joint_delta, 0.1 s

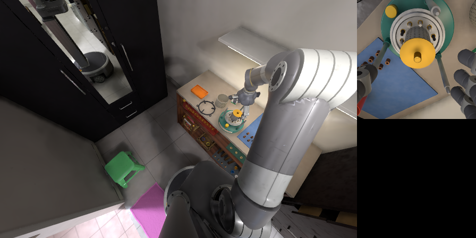R joints -30 35 -11 100 -20 49 -23, 614 159 219, 13 -16 -98, 80 59 1, 110, tips 0 -68 176, 30 65 178, 0 65 178, -30 66 178. Torso joints 763. Base. Camera -10 198 906, 37 30 -88, 64 -77 0

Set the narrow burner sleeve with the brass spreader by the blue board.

R498505498500499497505501t500500500i500500500m500501500r500500500 B500500500
